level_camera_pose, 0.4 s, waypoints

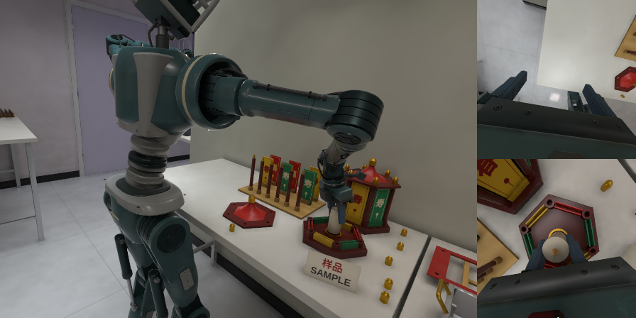R 360 374 739, 29 95 8, 27 0 -96, 39. L -260 83 1294, 1 100 0, 72 -1 -70, 110. Base. Camera 463, 2 27 96, 100 -9 0
R590594435529595508527500404039 L435521573501600500572499430110 B500500500

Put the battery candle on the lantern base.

R590597435529595508527500404029
